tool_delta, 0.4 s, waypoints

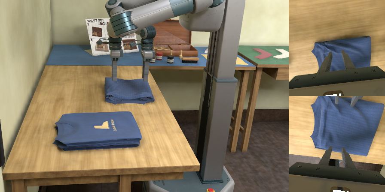R 36 609 1813, 0 100 2, -15 -2 99, 40. L -137 608 1789, 0 100 2, -14 -2 99, 40. Base. Camera 710, 2 37 93, 100 -5 0

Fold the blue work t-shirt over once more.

R499562501508500500500 L497561500509500500500 B500500500
